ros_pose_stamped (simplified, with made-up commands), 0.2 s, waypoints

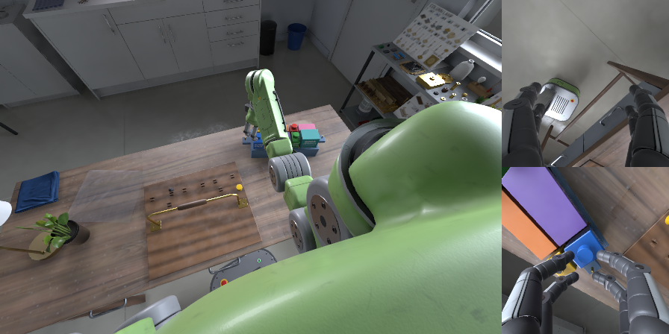R 556 -326 131, 5 1 -100, -44 90 -1, 32, tips 18 -23 147, 18 25 146, -18 18 145, -18 -18 145. L 63 597 124, 0 0 -100, 89 45 0, 126, tips 18 74 147, 18 -74 147, -18 -74 147, -18 74 147. Base. Head -30 60. Camera 90 -32 782, 43 -25 -87, -50 -87 0
right_pose: {position: {x: 0.5557, y: -0.3258, z: 0.1314}, orientation: {x: -0.228, y: 0.973, z: -0.001, w: 0.025}}
right_gripper: {position: 0.0320}
right_thumb: {thumb_x: 0.0185, thumb_y: -0.0233, thumb_z: 0.1466}
right_index: {index_x: 0.0184, index_y: 0.0247, index_z: 0.1463}
right_middle: {middle_x: -0.0184, middle_y: 0.0182, middle_z: 0.1449}
right_ring: {ring_x: -0.0184, ring_y: -0.0185, ring_z: 0.1448}
left_pose: {position: {x: 0.0634, y: 0.5974, z: 0.1242}, orientation: {x: 0.524, y: 0.851, z: 0.000, w: 0.000}}
left_gripper: {position: 0.1261}
left_thumb: {thumb_x: 0.0184, thumb_y: 0.0740, thumb_z: 0.1466}
left_index: {index_x: 0.0184, index_y: -0.0741, index_z: 0.1465}
left_middle: {middle_x: -0.0184, middle_y: -0.0741, middle_z: 0.1465}
left_ring: {ring_x: -0.0184, ring_y: 0.0741, ring_z: 0.1465}
base: {forward: 0.0000, left: 0.0000, turn_left: 0.000}
head: {pan: -0.523, tilt: 1.047}

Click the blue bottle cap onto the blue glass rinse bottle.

right_pose: {position: {x: 0.5562, y: -0.3262, z: 0.1319}, orientation: {x: -0.228, y: 0.973, z: -0.001, w: 0.025}}
right_gripper: {position: 0.0310}
right_thumb: {thumb_x: 0.0185, thumb_y: -0.0233, thumb_z: 0.1465}
right_index: {index_x: 0.0184, index_y: 0.0233, index_z: 0.1463}
right_middle: {middle_x: -0.0184, middle_y: 0.0219, middle_z: 0.1456}
right_ring: {ring_x: -0.0184, ring_y: -0.0214, ring_z: 0.1454}
left_pose: {position: {x: 0.0634, y: 0.5973, z: 0.1243}, orientation: {x: 0.524, y: 0.851, z: 0.000, w: 0.000}}
base: {forward: 0.0001, left: 0.0001, turn_left: 0.000}
